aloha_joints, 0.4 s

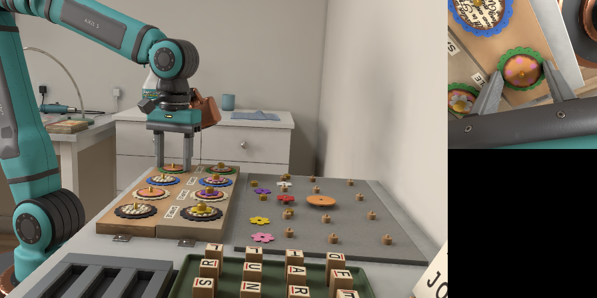R joints 1 -21 132 0 69 -90, 420 -8 33, 0 0 -100, -100 1 0, 56. Camera 847 -838 264, -34 92 -21, 93 36 3
[0.020, -0.365, 2.302, -0.002, 1.203, -1.577, 0.51]

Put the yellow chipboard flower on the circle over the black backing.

[0.032, -0.364, 2.256, -0.002, 1.250, -1.593, 0.51]
